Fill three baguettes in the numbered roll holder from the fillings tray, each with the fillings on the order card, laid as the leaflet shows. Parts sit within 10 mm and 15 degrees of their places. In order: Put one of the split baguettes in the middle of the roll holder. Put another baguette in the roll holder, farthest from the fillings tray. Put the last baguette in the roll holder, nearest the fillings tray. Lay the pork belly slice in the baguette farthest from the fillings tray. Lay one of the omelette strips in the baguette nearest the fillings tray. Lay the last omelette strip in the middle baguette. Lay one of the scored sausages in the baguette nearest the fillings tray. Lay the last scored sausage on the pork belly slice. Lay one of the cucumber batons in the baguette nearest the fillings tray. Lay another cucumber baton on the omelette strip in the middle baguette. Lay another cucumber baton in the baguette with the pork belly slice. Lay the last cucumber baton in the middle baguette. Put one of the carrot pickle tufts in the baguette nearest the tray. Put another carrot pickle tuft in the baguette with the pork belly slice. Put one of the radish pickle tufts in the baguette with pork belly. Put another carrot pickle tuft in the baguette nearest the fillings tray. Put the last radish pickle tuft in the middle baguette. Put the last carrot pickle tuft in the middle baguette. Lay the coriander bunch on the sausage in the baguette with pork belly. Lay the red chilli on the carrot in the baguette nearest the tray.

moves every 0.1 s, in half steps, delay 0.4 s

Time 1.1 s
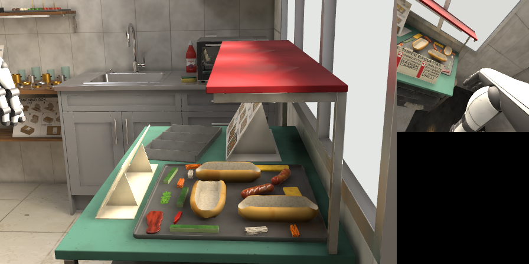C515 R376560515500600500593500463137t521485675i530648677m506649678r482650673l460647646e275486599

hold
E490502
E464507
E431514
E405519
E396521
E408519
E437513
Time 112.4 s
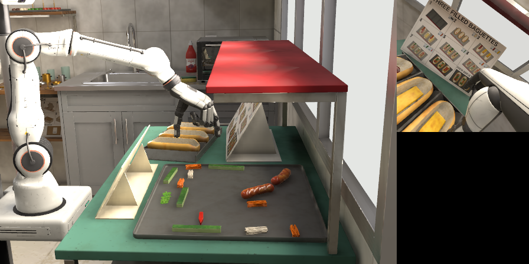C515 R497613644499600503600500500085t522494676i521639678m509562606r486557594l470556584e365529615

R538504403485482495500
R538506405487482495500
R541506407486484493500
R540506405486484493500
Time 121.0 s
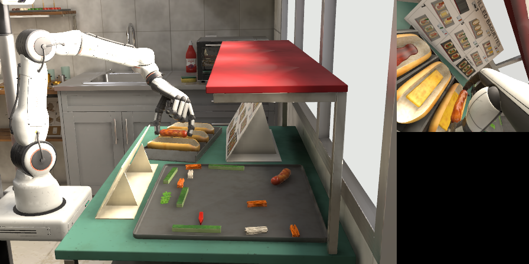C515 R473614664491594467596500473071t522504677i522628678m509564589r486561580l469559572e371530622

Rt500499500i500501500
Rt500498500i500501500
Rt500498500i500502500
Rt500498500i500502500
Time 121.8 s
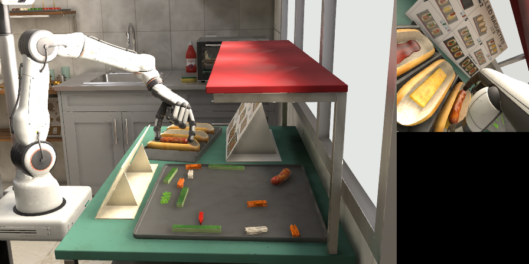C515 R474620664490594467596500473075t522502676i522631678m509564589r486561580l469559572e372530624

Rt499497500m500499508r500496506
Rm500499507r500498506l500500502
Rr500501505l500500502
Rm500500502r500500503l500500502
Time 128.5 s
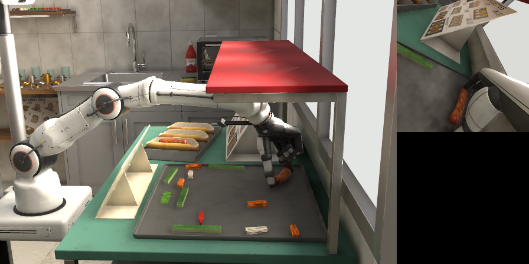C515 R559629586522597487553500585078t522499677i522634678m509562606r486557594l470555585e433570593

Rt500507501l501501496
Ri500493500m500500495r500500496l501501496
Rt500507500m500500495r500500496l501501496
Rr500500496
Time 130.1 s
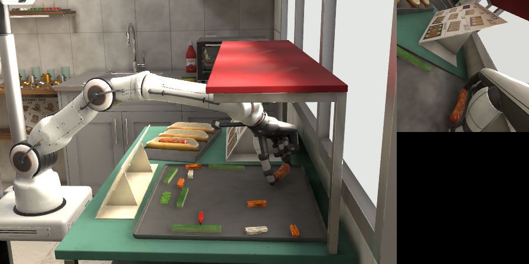C515 R558625586531595493554488583071t522505677i521629678m509564590r486559580l469559573e428563592

R423472548501520496500
R416468556500522498500
R417470559500522500500
R422470562500522502500
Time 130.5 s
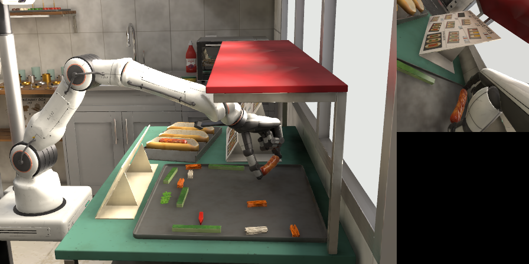C515 R546621593539592495562478575071t522505677i521629678m509564589r485561579l469560572e408544599

R425470568499522504500
R437472565499520506500
R448478561499518506500
R457482557499516506500
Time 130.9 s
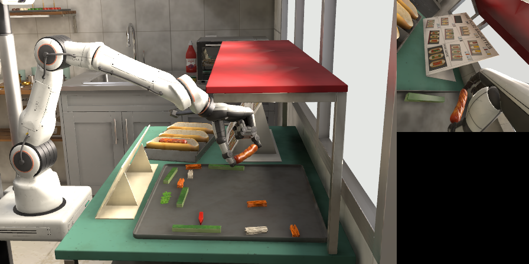C515 R528614606540591488574476563071t522505677i521629678m509564589r485561579l469560572e385533609

R461484556499516504500
R467486554499514504500
R471488554499514504500
R475488555499514504500
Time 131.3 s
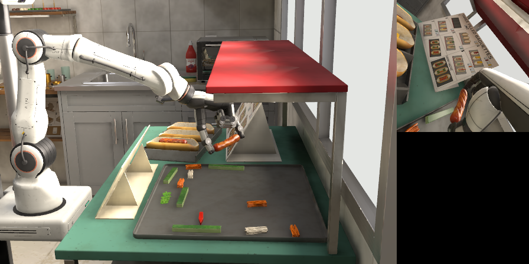C515 R517610617535592483582478553071t522505677i521629678m509564589r485561579l469560572e372530613

R476490559501514504500
R477490561501514506500
R476492569499516506500
R477492583499520506500
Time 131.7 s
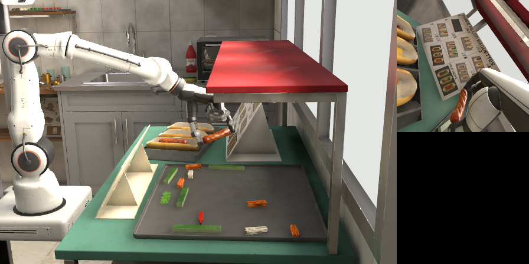C515 R510607630531593479588481544071t522505677i521629678m509564589r485561579l469560572e364529614

R476492593501522506500
R477494597501522506500
R477498599499522506500
R477500601500524508500
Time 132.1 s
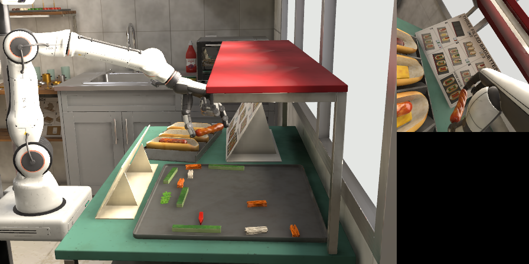C515 R505606645524594475593485533071t522505677i521629678m509564589r485561579l469560572e363529614

R478502603502524508500t499507501i501494501
R479506601502522508500
R481510598502522508500
R482514596504522507500
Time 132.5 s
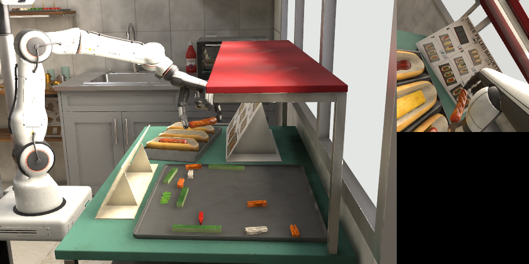C515 R499605666515595472598489515071t522505677i521629678m509564589r485561579l469560572e370530619

R482518596504522507500
R482520594504522507500
R481520588503520505500
R484520577503518505500
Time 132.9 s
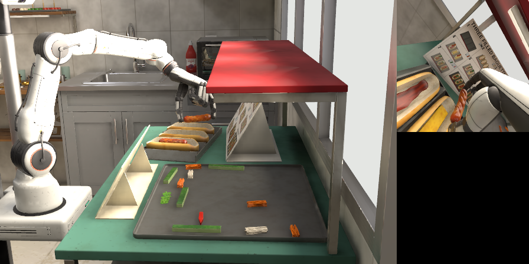C515 R494607689505596472600494497071t521505677i522630678m509564589r485561579l469560572e381533631

R489516560503514505500
R492512539501510504500
R493506524500506502500
Rt501506500i500493501
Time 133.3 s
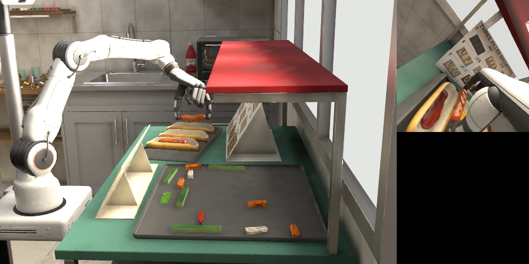C515 R490611710497596474598498480071t521505677i522630678m509564589r485561579l469560572e391541648

hold
hold
R500498498502500500500
hold
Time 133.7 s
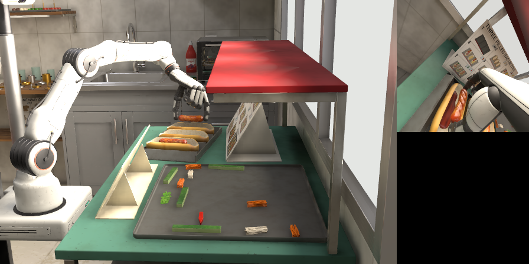C515 R488614718493596474596500473071t521505677i522630678m509564589r485561579l469560572e396549657

hold
hold
hold
R497496497
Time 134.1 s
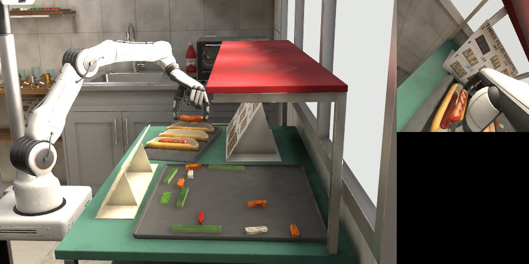C515 R489614718493597475596500473071t521505677i522629679m509564589r485561579l469560572e396549657

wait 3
R500512498
R502524500
R500528498
R500522498t501505500i500495500
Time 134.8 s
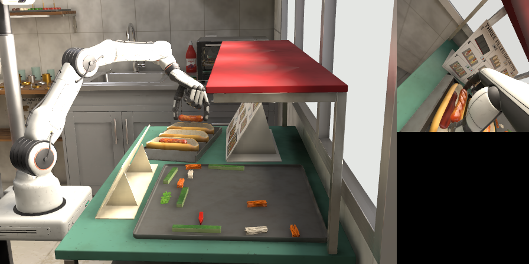C515 R489614718493597475596500473071t521505677i522629679m509564589r485561579l469560572e395548657

R500510498500500500500t500502500i500498500
R498502498t500499500i500501500
Rt500499500i500501500
Rt500498500i500502500
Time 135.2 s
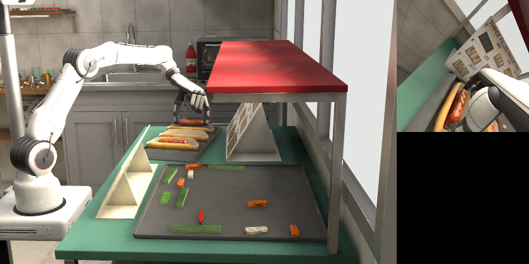C515 R489620718492597475596501473071t522505677i522629679m509564589r485561579l469560572e396549657

Rt500498500i500502500
Rt500497500i500503500
Rt500496500m500499505r500499502l500499502
hold
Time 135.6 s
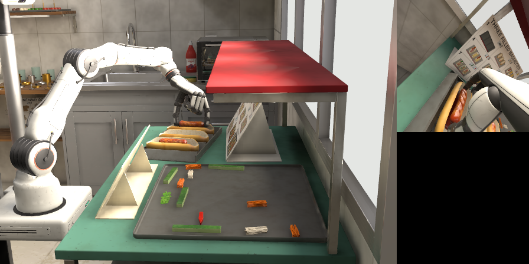C515 R489620718492596475596501473074t522503677i522631678m509564589r485561579l469560572e396549657

Rm500499504r500499502
Rt500497500i500503500r500499502l501500502
Rt500496500r500499502
Ri500504500l501499502
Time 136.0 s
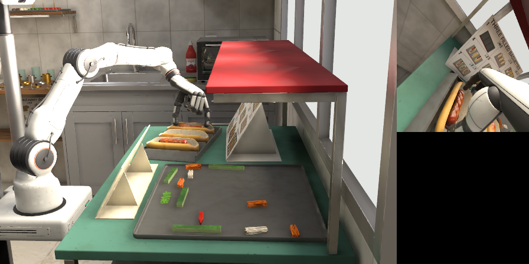C515 R489620718492596475596501473076t522501677i522632679m509564592r485560580l468559573e396549657

Ri500504499r500500501
Ri499505498m500499511r500498511l501497509
R500496498t499500500i499502500m500499510r500498510l501498508
R499484496500502500500t500505500i500496500m500500503r500500503l501499503
R498472490500504500500t500504500i500497500m500500495r500500497l501501497
R494470464500512500500t500499500i500501500m500500497r500500497l501500497
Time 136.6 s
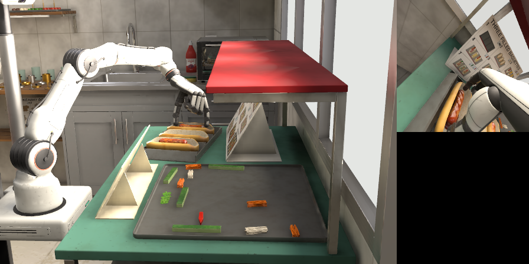C515 R489620718492596475596501473076t522500677i522632679m509562597r486558586l469557578e396549657

R492478436500522500500t500490500i500510500m500500503r500500502l501500502
R489484414500530500500t500487499i500508500m500500506r500500503l500500502
R488488402500534500500t500490499i500508499m500500505r500500503l500500503
R487490396498536500500i500505499r500500503l500500502
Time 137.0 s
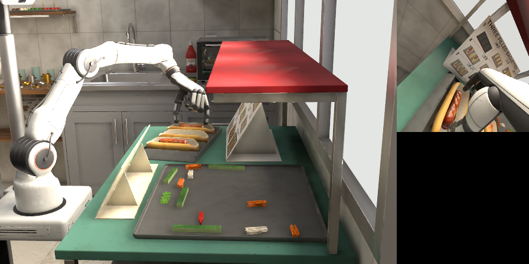C515 R489616715491596475595501469071t522504677i522630679m509562599r486557589l470556580e396548656

R487492394498538500500r500500502
R487494396498536500500
R487496396496536501500
R487498396497536503500
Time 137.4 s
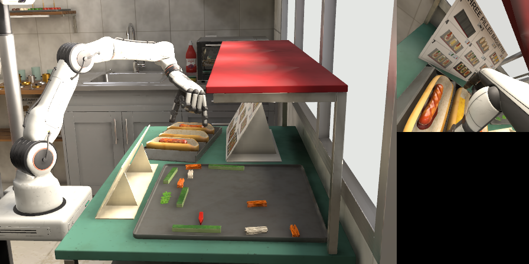C515 R486613695486597479584501446091t521490677i521643678m509562605r486557593l470556584e393542647

R486500392498538502500
R486500392498538500500
R487500394496536501500
R487498396497536503500
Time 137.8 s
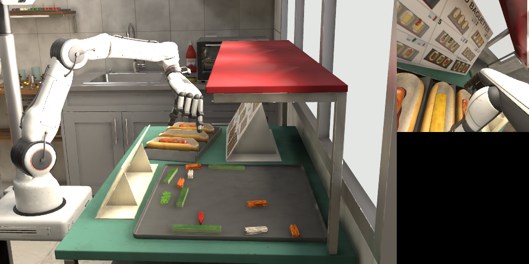C515 R483613673481597484567501425092t521490677i521643678m509562605r486557594l470556584e391538638

R487498394498538502500
R487500394498536500500
R486500392496536501500
R484508393496538501500
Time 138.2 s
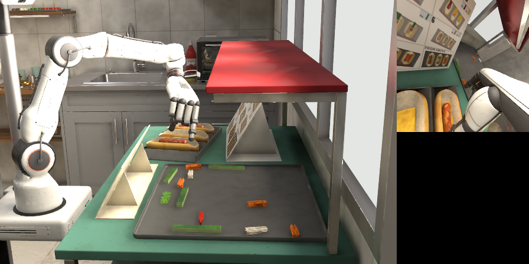C515 R480613650477597490543501410092t521490677i521643678m509562605r486557594l470556584e389535631

R487518394496538501500
R487524394498536502500
R486526399498534502500t500503500i500498500
R486524409496530501500t500505500i500496500
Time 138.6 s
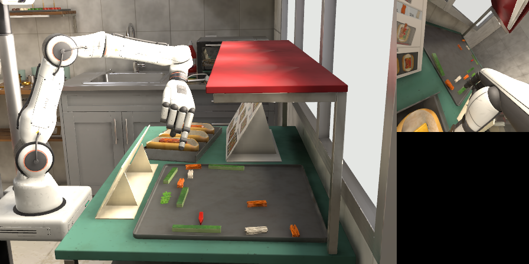C515 R478613631475597496520501402092t521490677i521643678m509562605r486557594l470556584e388534626

R489518425496526501500t500499500i500501500
R492514446498518500500
R494510464498512500500
R496504482
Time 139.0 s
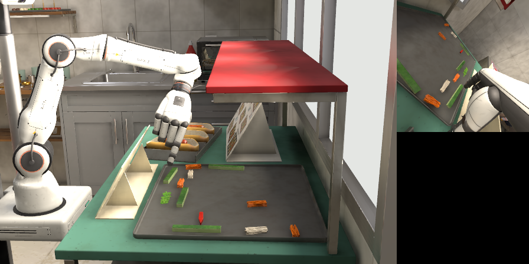C515 R475619607474597504490501400087t522493677i521640678m509562605r486557594l470556584e390534619

hold
hold
hold
hold
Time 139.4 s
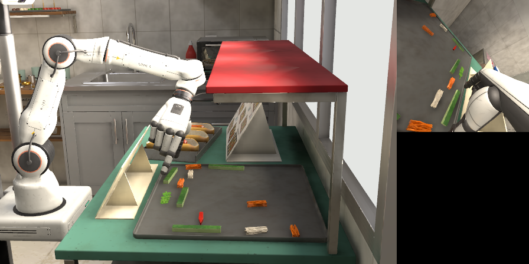C515 R474621598474596506480501402091t521489677i521642678m509562605r486557594l470556584e392535617

hold
R498500500
hold
hold
hold
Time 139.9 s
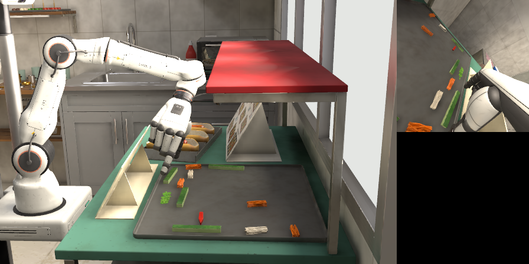C515 R474621598474596505480500402091t521489677i521642678m509562605r486557594l470556584e392535617

R498510498
R498520498
R500528500
R500528500
R498524498
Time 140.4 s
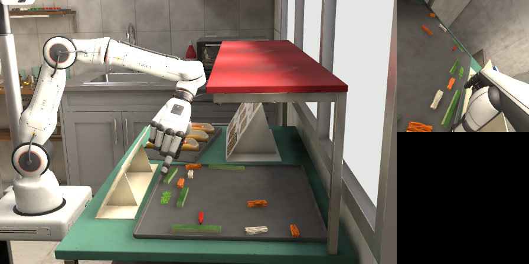C515 R474621599474596505481500402091t521489677i521642678m509562605r486557594l470556584e392535617

R498518498
hold
hold
hold
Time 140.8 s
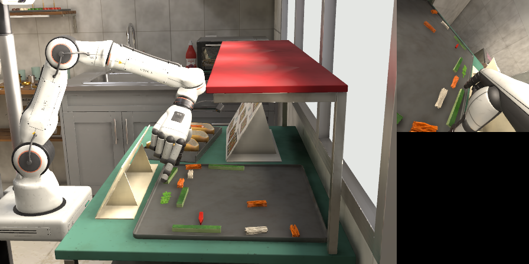C515 R474628599474596505480500402091t521489677i521642678m509562605r486557594l470556584e393535617

Rt500505500i500496500
Rt500511500i500491500
Rt500511500i500492499
Rt500510500i500495498
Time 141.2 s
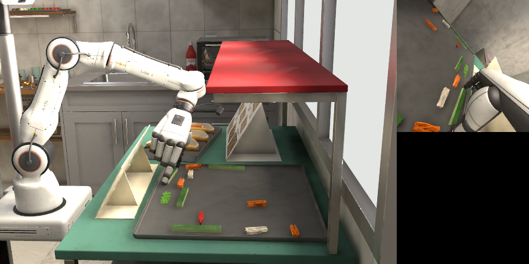C515 R474629599474596505480500402091t521489677i521642678m509562605r486557594l470556584e394536618

Rt500500501i500504500r500500499
Rt500503501i500500502m500500496r500501496l501500497
Ri500496503r500500496
Rt500507500i500494501m500500495r500500496l501501496
